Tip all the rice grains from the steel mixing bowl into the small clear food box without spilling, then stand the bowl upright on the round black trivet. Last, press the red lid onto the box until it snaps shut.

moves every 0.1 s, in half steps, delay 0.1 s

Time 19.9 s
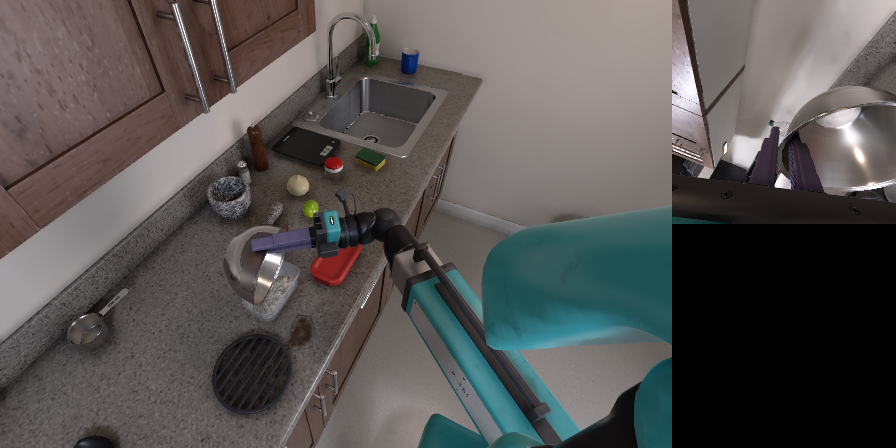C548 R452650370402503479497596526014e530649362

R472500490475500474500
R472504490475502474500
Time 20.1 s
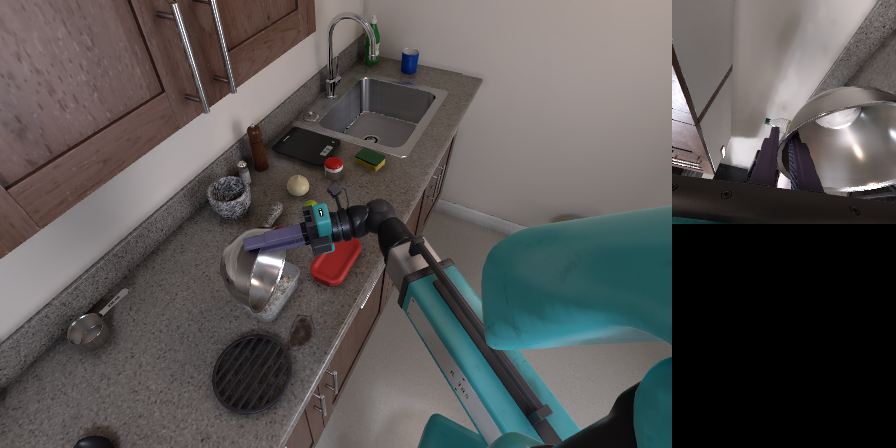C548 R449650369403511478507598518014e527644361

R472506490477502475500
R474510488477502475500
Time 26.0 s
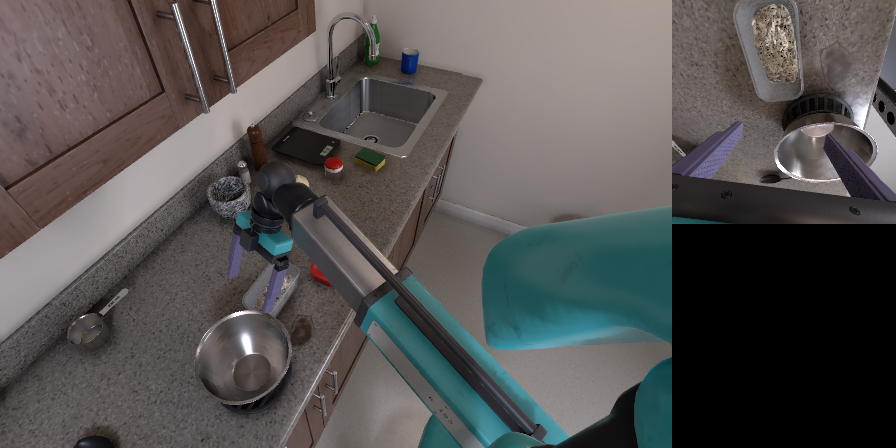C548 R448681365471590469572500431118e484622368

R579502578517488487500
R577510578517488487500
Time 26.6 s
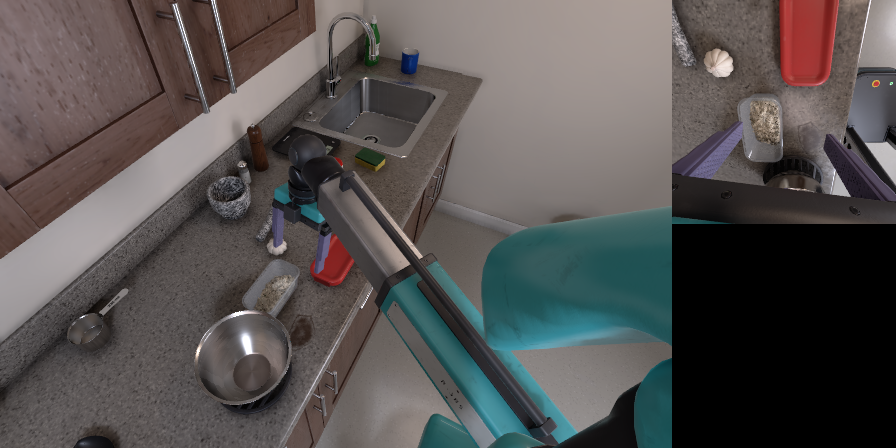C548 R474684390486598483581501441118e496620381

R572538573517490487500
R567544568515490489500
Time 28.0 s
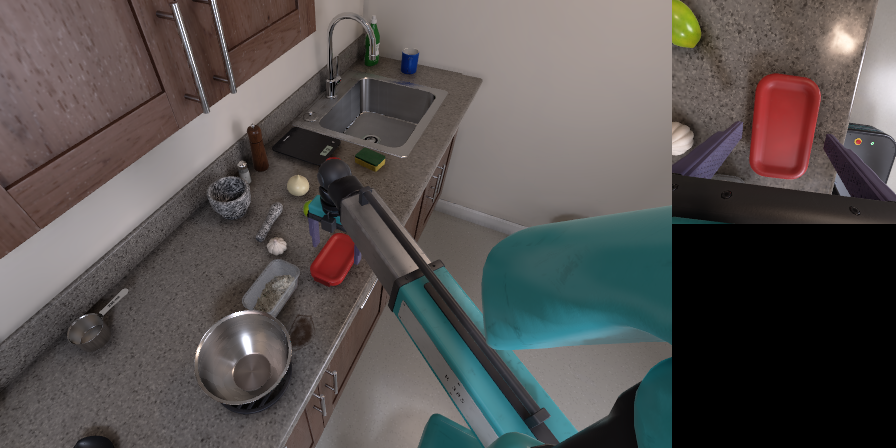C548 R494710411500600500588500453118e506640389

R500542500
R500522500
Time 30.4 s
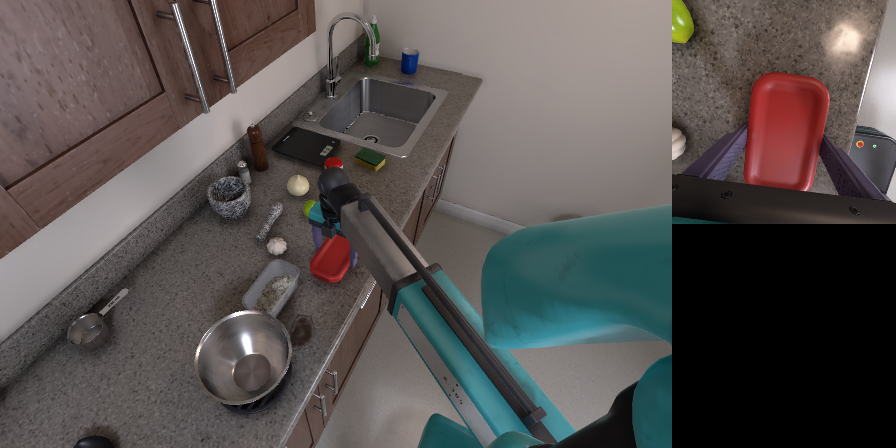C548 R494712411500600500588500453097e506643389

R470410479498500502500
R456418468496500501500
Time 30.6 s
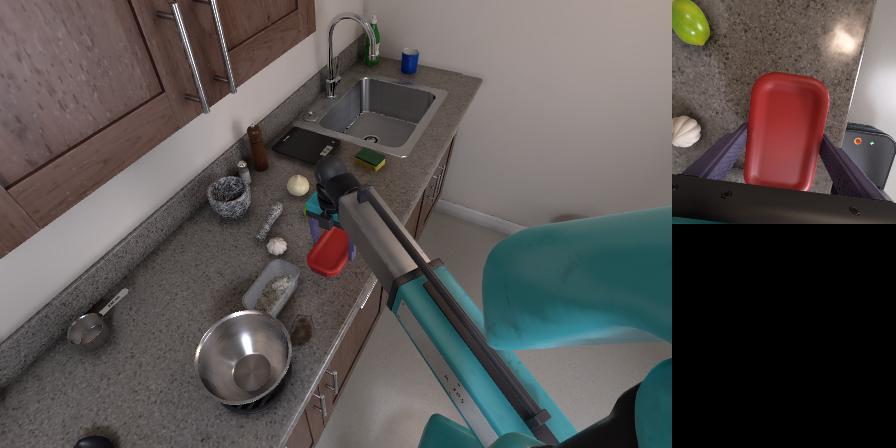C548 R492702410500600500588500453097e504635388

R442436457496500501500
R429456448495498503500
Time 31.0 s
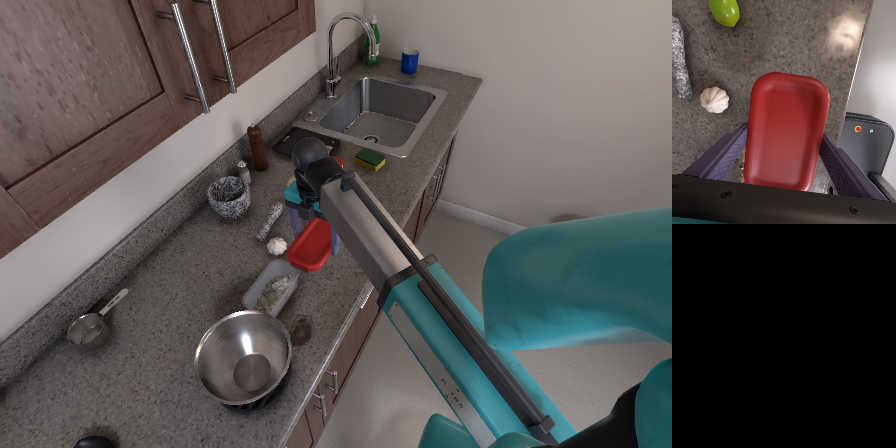C548 R480688401499600498589500454097e494622382

R434512453495500503500
R452514465
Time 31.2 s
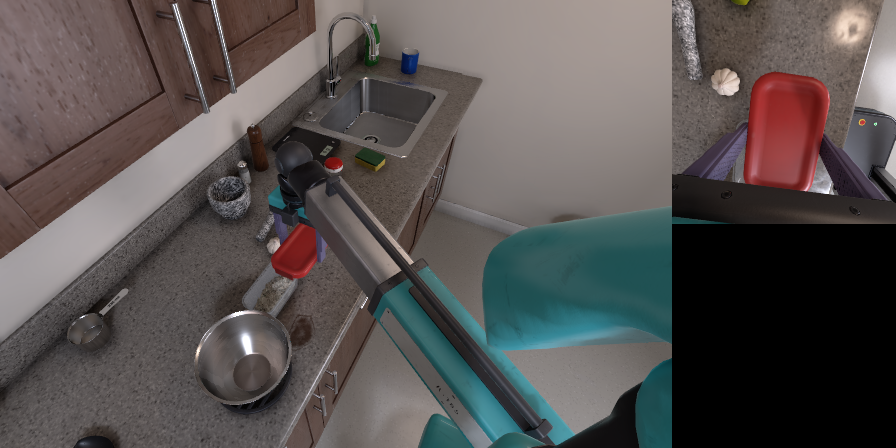C548 R472688395498600496589500453097e487622378

R476510480498500502500
hold
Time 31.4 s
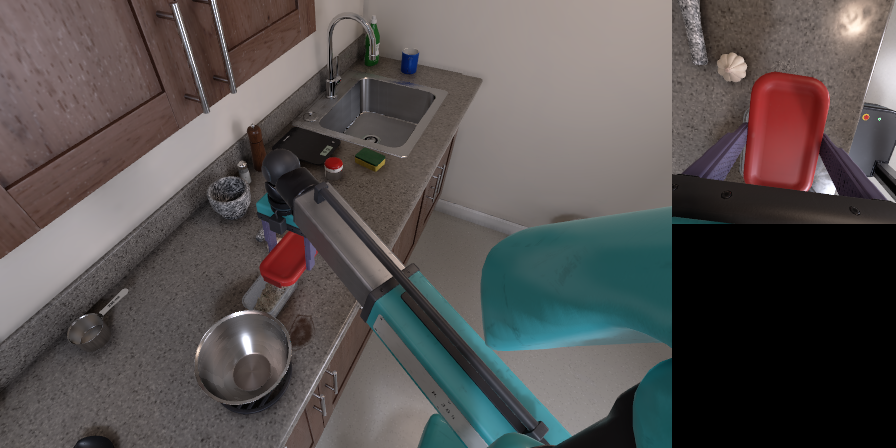C548 R466689391497600495589500453097e483624375

R500500500
hold
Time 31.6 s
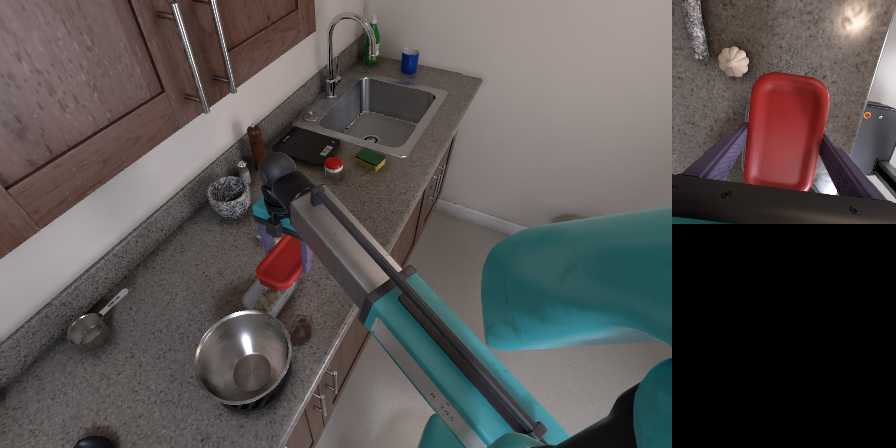C548 R465690390497600494589500453097e482624374

R496500499
R482508488
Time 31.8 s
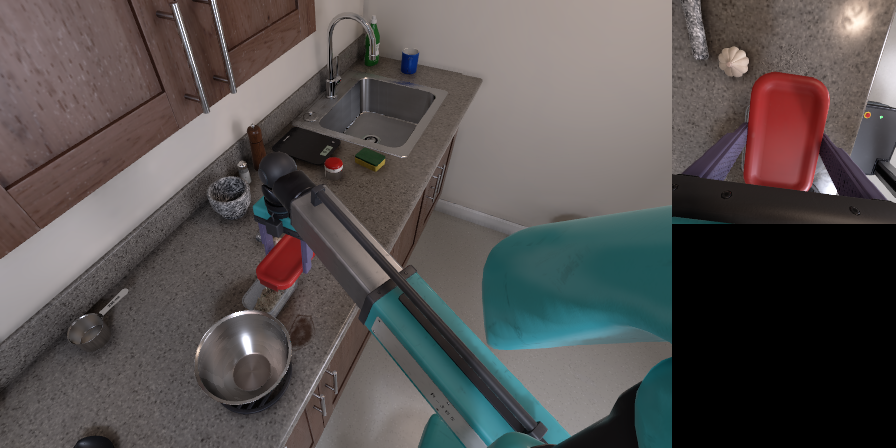C548 R465690390497600494589500453097e482624374

R468520477498500502500
R460530469
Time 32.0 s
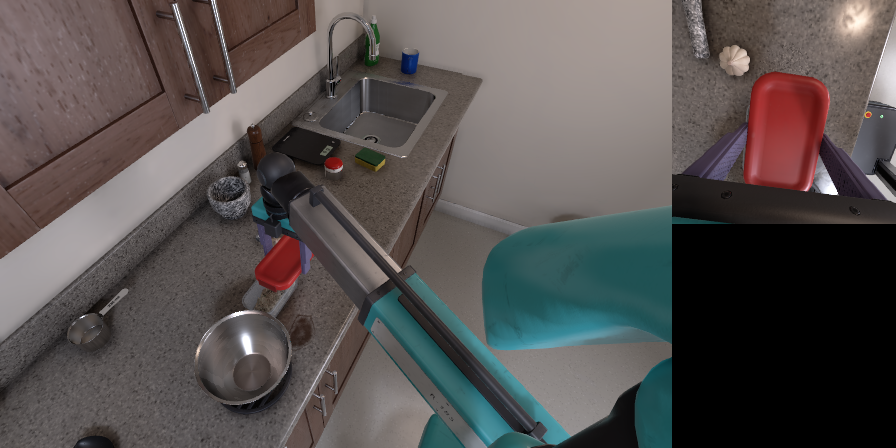C548 R464690389497600494588500453097e481625374

R459536471498498502500
R470534479
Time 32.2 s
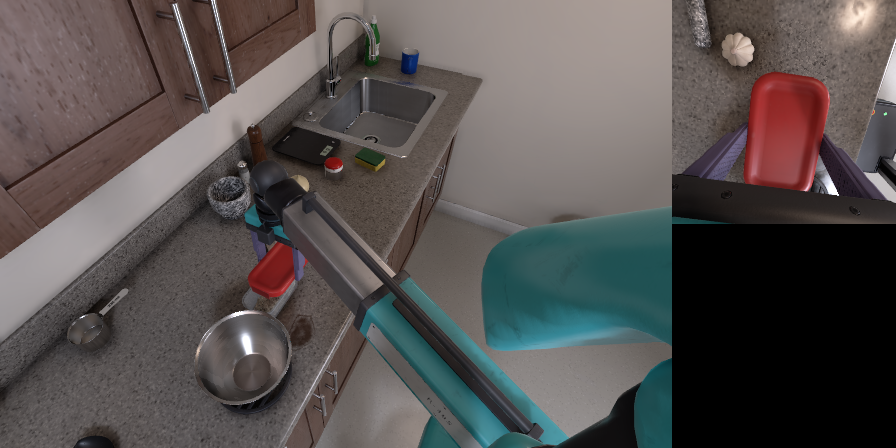C548 R459694386497600493588500453097e478627371

R482528488
R495524495
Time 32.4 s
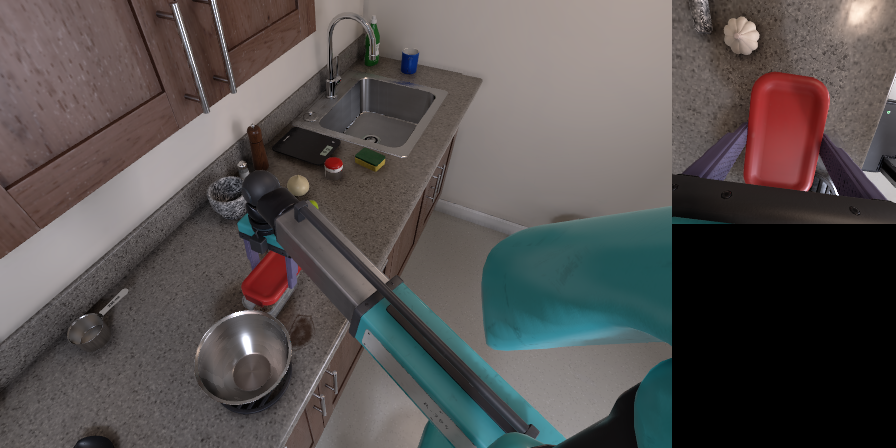C548 R455698383496600493589500454097e474631370

R500522498
R499516496
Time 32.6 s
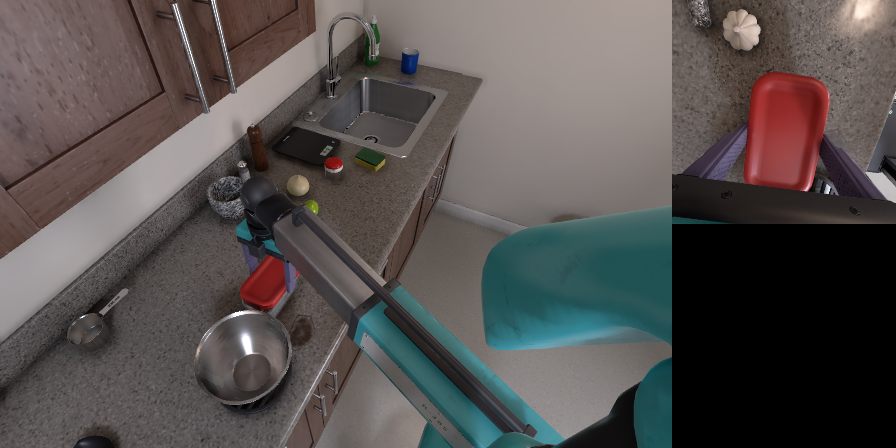C548 R455700382496600493589500454097e474633369

R495510493504502499500
R495506493514502503500
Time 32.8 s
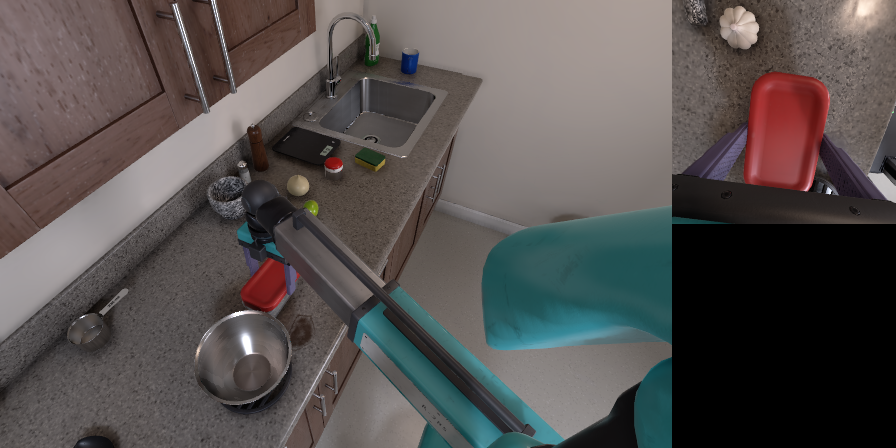C548 R455702382496600493589500454097e474635369

R498506498521500507500
R500506500520500512500
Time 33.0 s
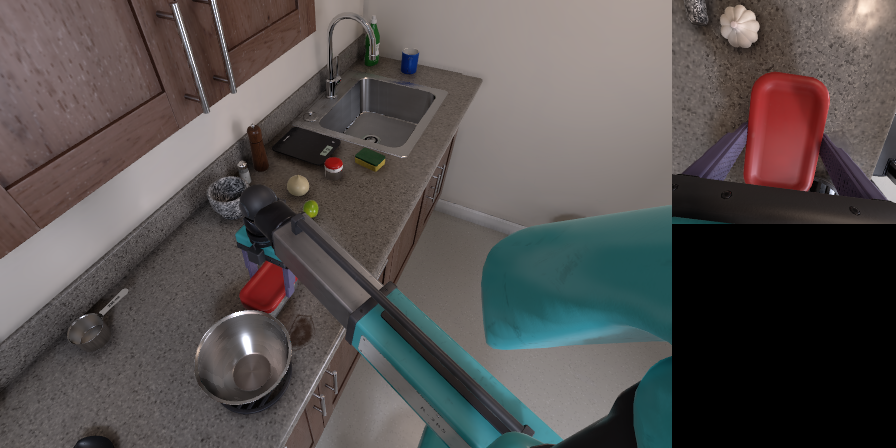C548 R454703381496600497588503453097e474635365

R500504500515500514500
R495502503509500508500
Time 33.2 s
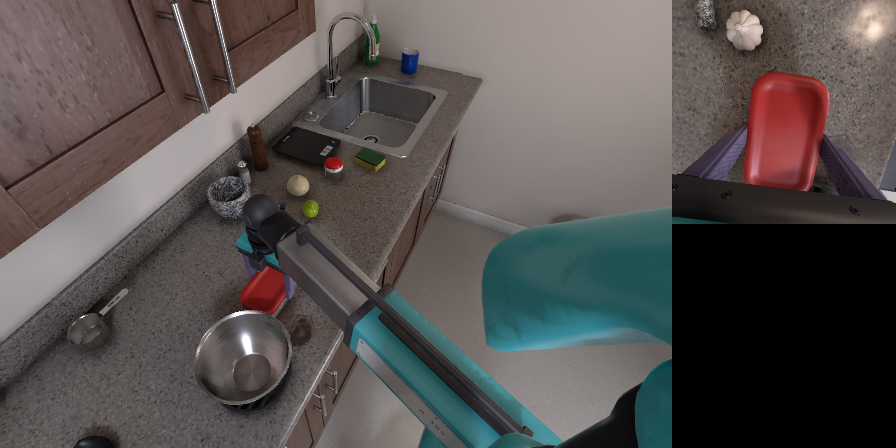C548 R454704381492600505588510454097e477636360

R490504506504500499500
R492506509498500489500
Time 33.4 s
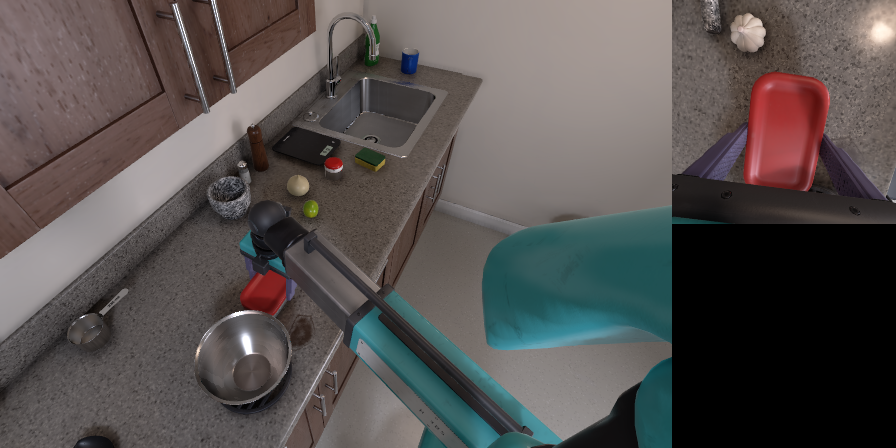C548 R454704381488599509588515455097e479637357

R498506508495500485500
R501508504489500485500
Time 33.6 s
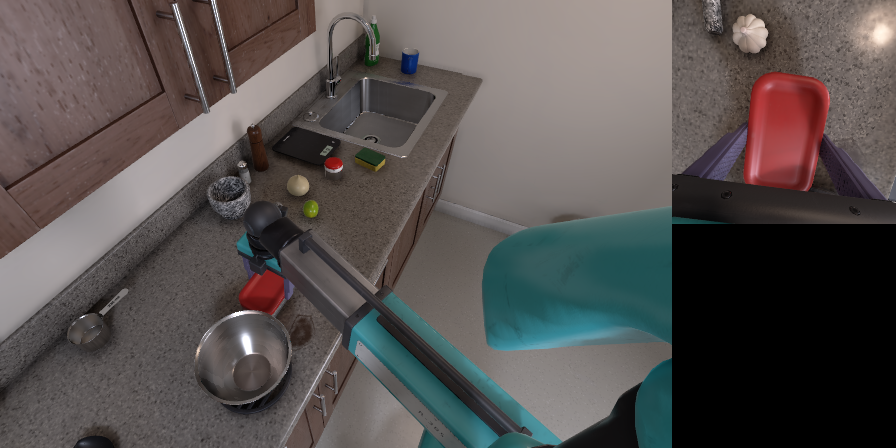C548 R453705382492599509588511454097e476637358

R502510500486500489500
R500506500489500494500
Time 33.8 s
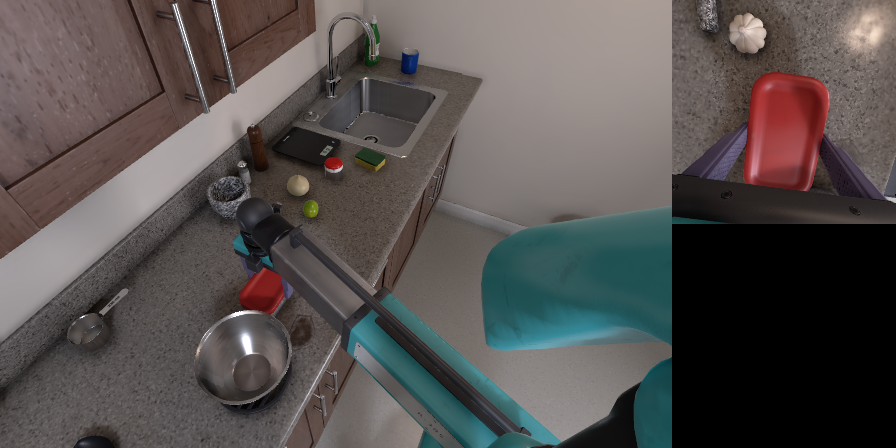C548 R453706383497600505589505454097e472638361

hold
hold
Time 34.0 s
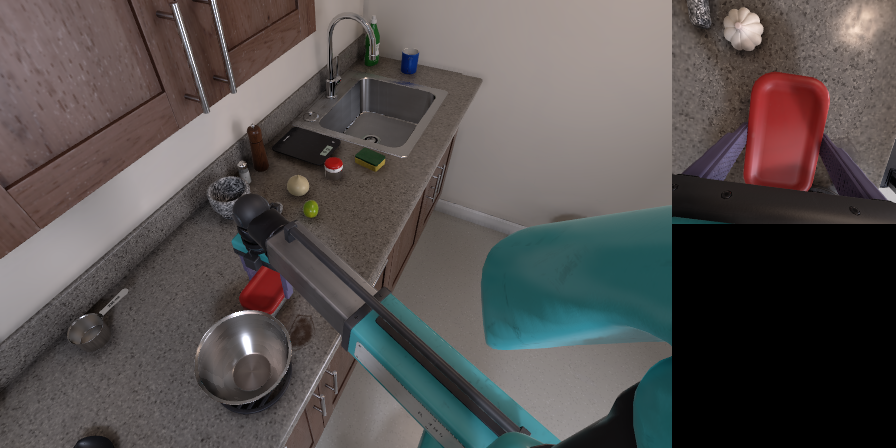C548 R453707383500600500589500454097e470638365

hold
R500504500
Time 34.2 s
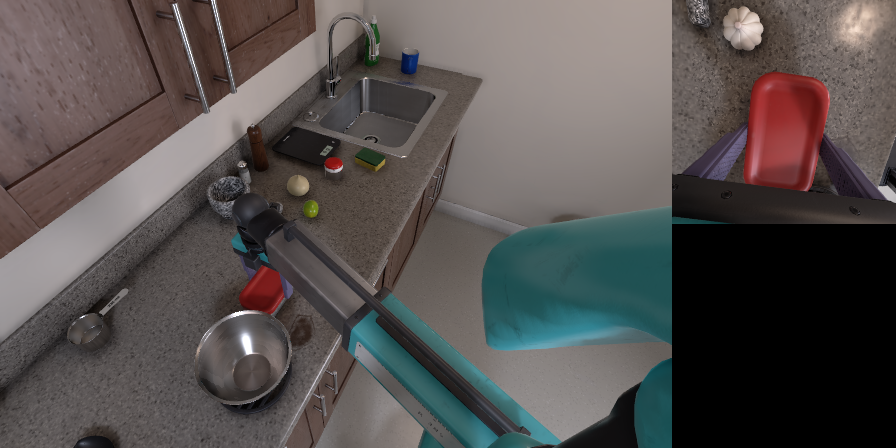C548 R453707383500600500589500454097e470638365

R500508500
R500512500
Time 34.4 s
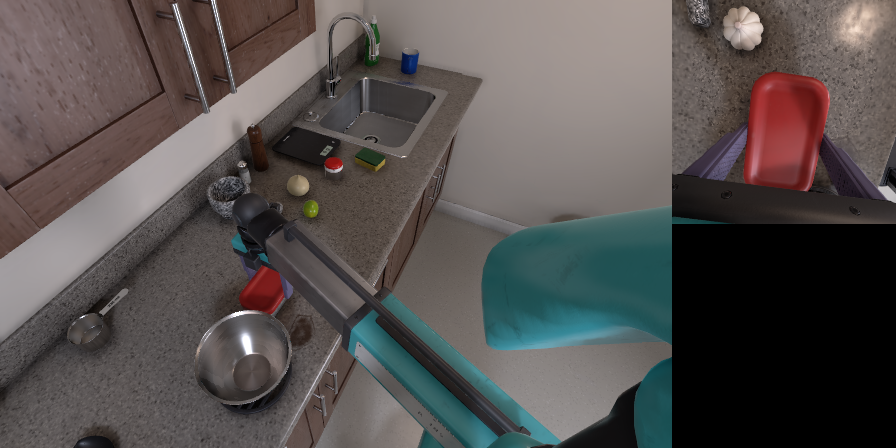C548 R453707383500600500589500454097e470639365

R500516500
R500520500
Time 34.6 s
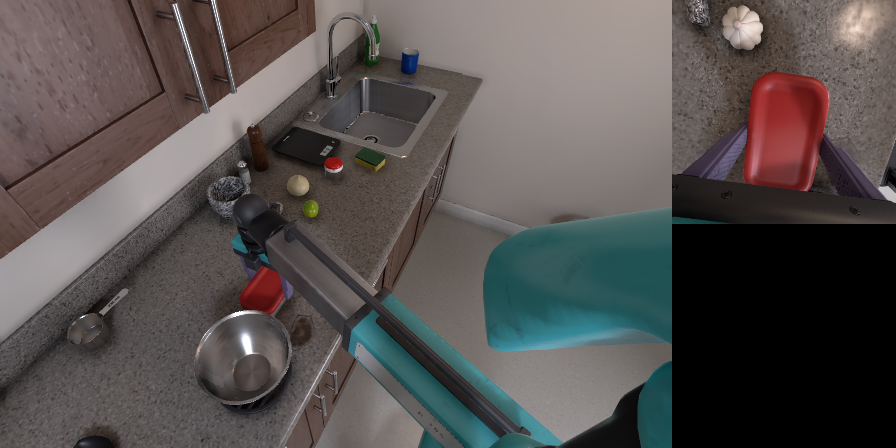C548 R453707383500600500589500454097e470639365

R500524500
hold
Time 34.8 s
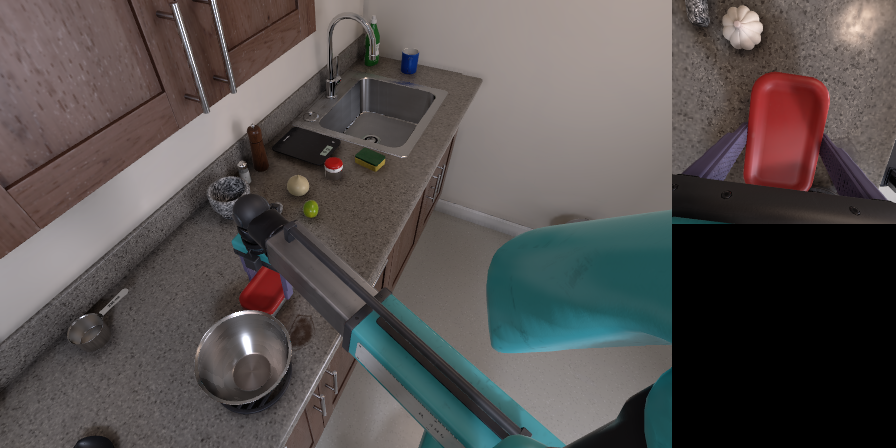C548 R453707383500600500589500454097e470639365

hold
R500526500
hold
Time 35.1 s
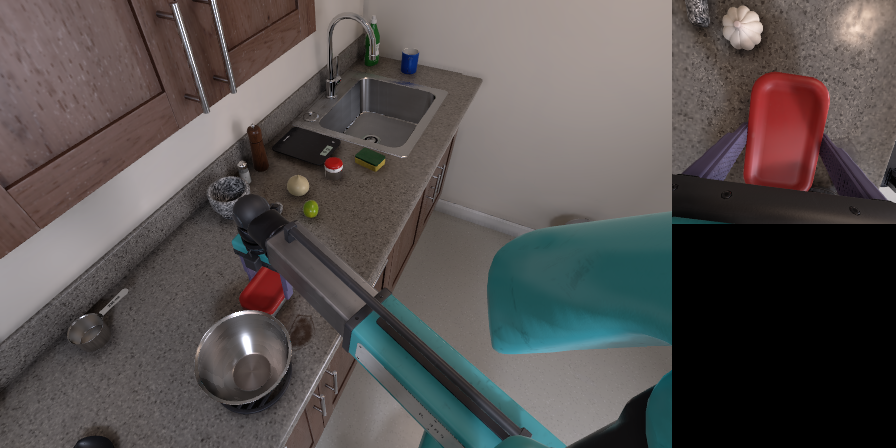C548 R453707383500600500589500454097e470639365

R500526500
hold
R500528500
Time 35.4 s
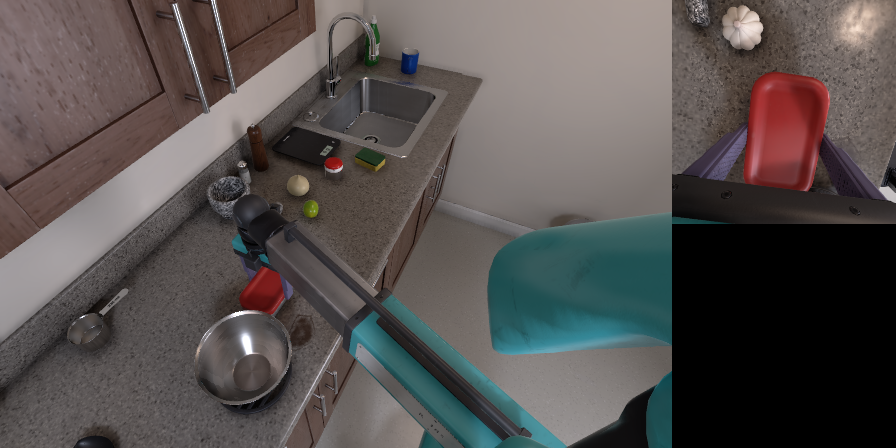C548 R453707383500600500589500454097e470639365

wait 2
R500514500500500500523
R500504500
R500502500
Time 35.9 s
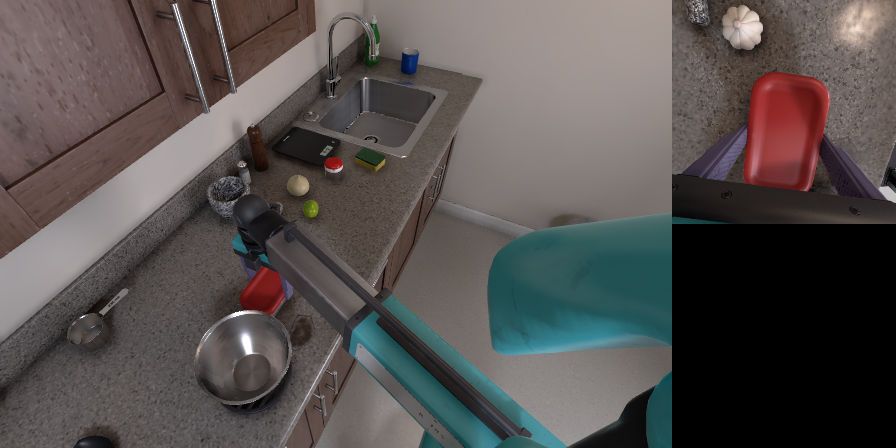C548 R453707383500600500589500454097e470639365

R500500500
hold
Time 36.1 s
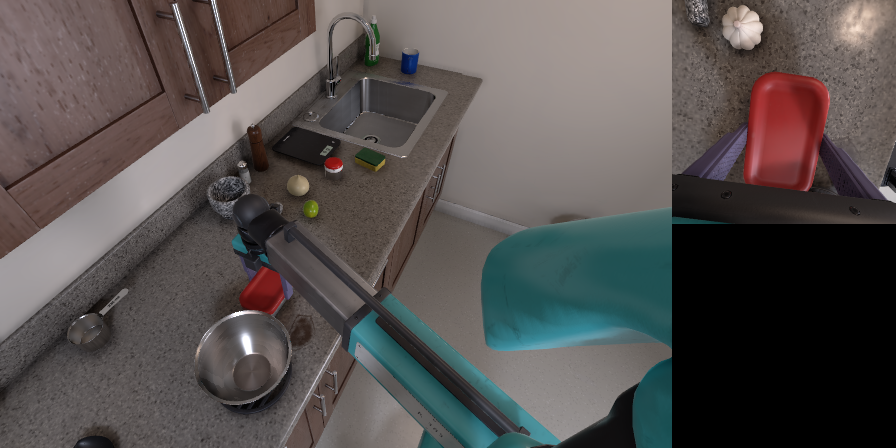C548 R453707383500600500589500454100e470639365

hold
hold
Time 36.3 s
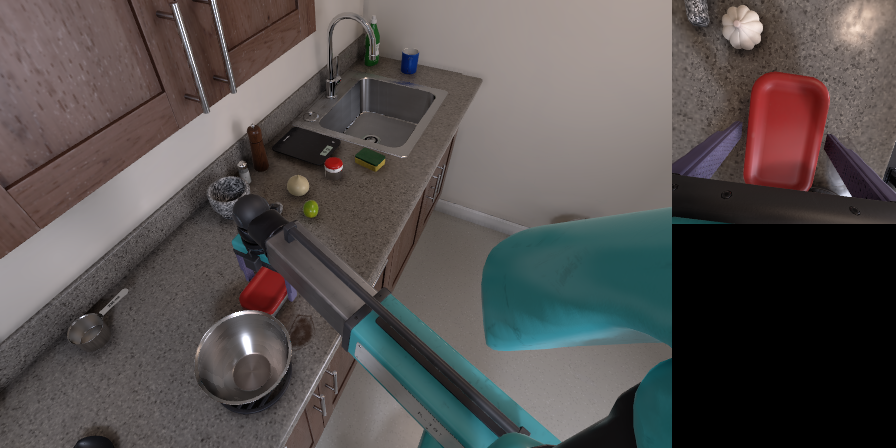C548 R453707383500600500589500454120e470639365

R502496500
R502480500
R500458500
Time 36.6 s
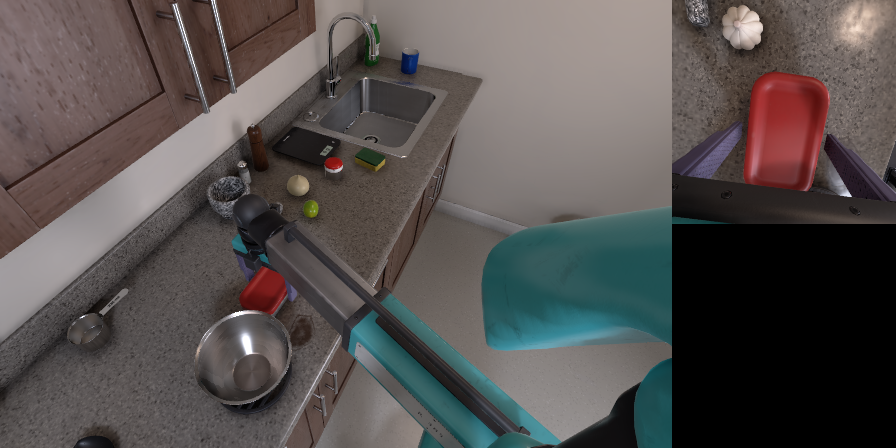C548 R453707383500600500589500454120e470639365

R500434500
R500422500
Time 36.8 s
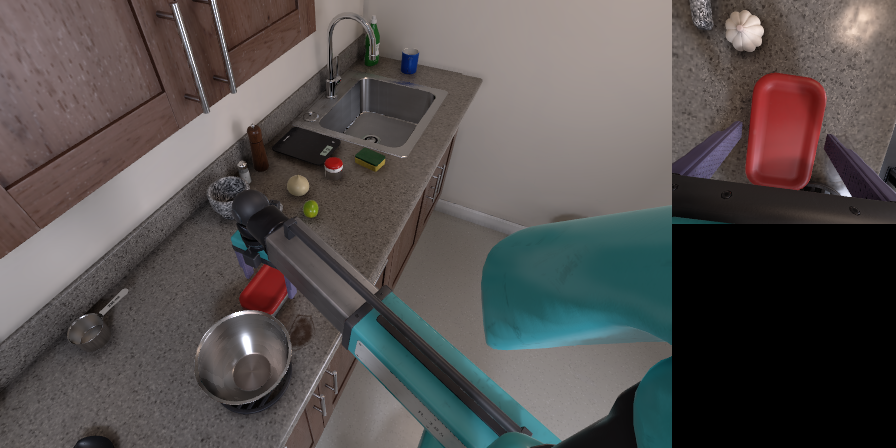C548 R453704383500600500589500454120e470635365

R500430500
R500448500
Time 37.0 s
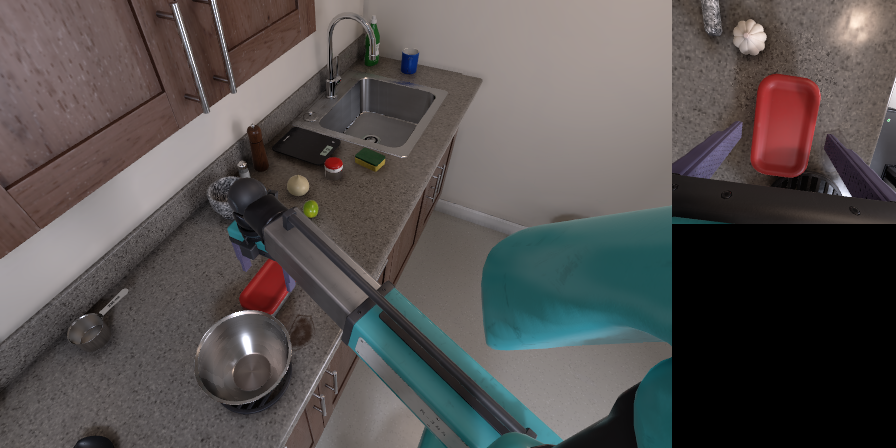C548 R453694383500600500589500454120e470628365

R500474500
R500492500
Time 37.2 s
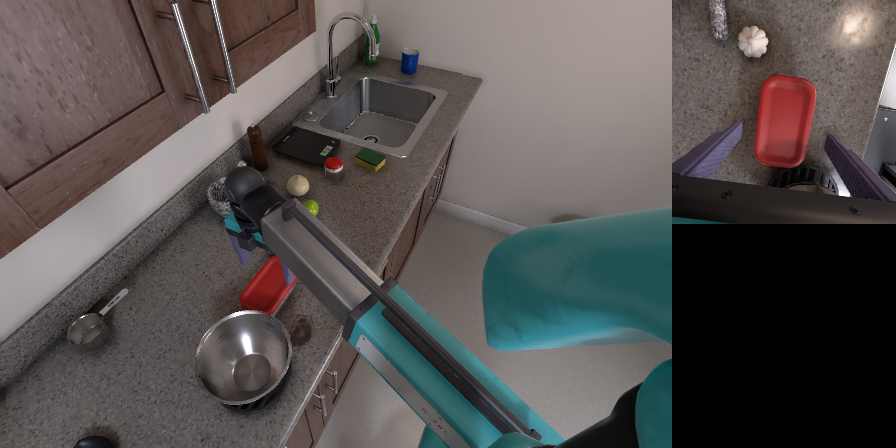C548 R453688383500600500589500454120e470623365

hold
hold
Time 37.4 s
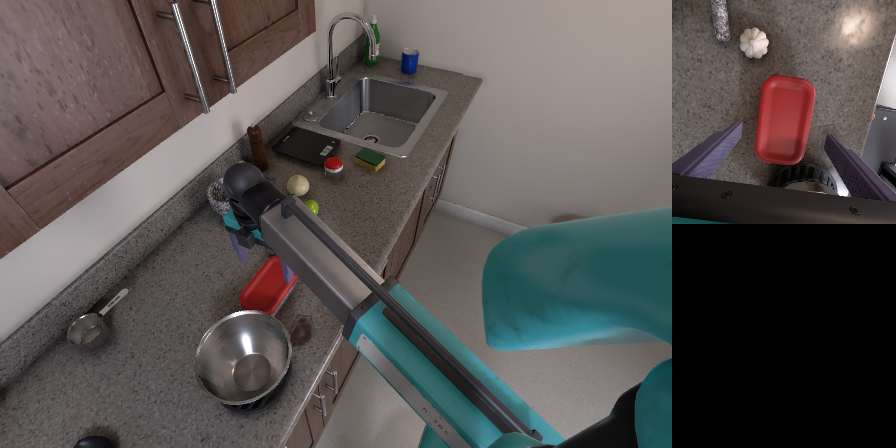C548 R453687383500600500589500454120e470622365

hold
hold
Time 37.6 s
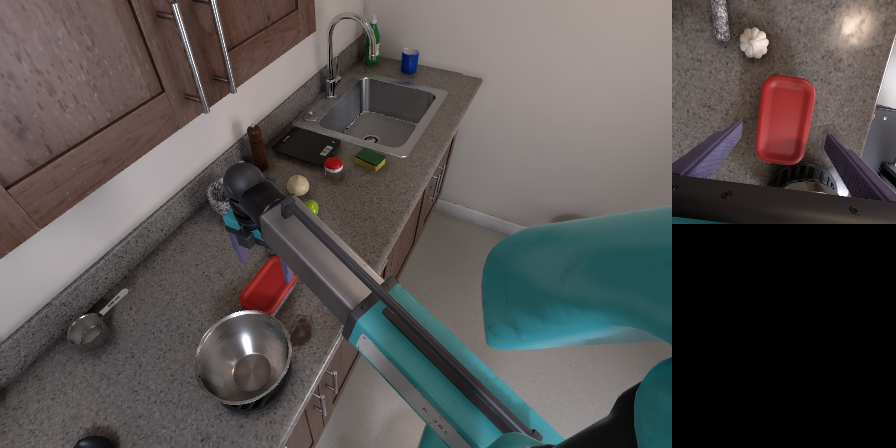C548 R453687383500600500589500454120e470622365

hold
hold
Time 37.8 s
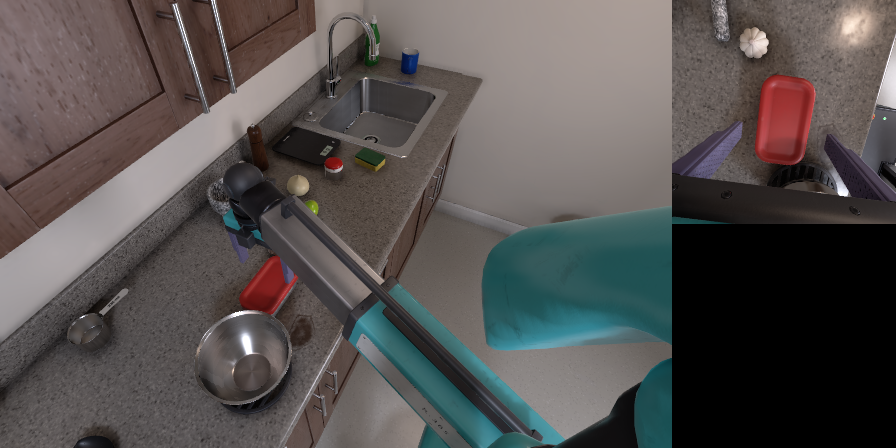C548 R453687383500600500589500454120e470622365

hold
hold
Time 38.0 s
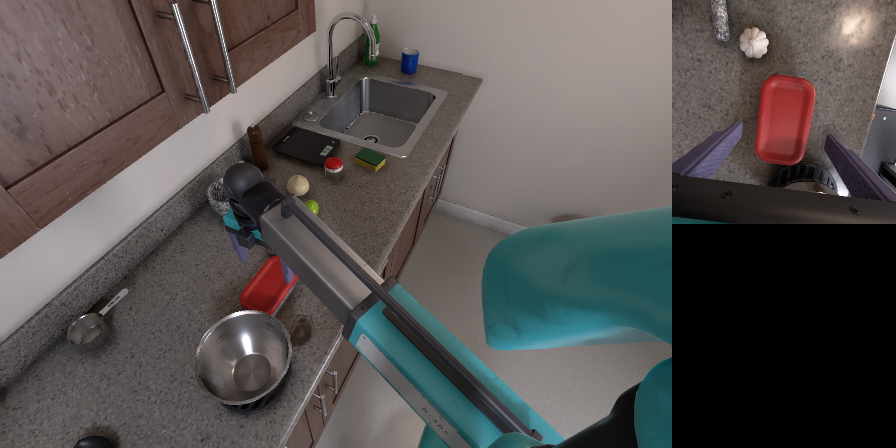C548 R453687383500600500589500454120e470622365

done
